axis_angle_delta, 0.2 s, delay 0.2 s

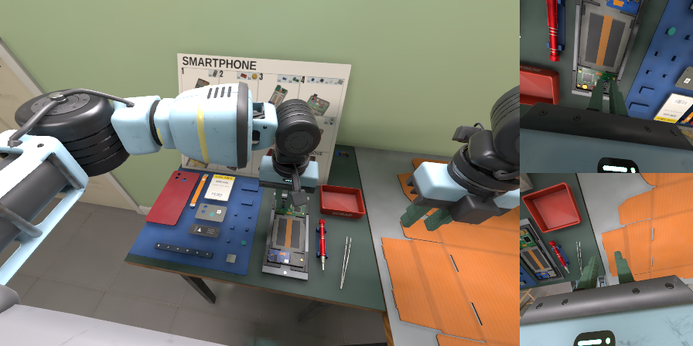R 436 -242 118, 0 0 -100, -1 -100 0, 30. L 494 -3 39, -1 0 -100, 2 100 0, 12. Base. Head 9 49. Camera 221 12 444, 65 10 -75, 15 -99 0

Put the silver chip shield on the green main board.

right position: 0.0 0.0 0.0
left position: -1.7 1.2 0.7; rotation: 0.00 0.00 -1.00 11.5; gripper: 2.4
base: 0.0 0.0 0.0
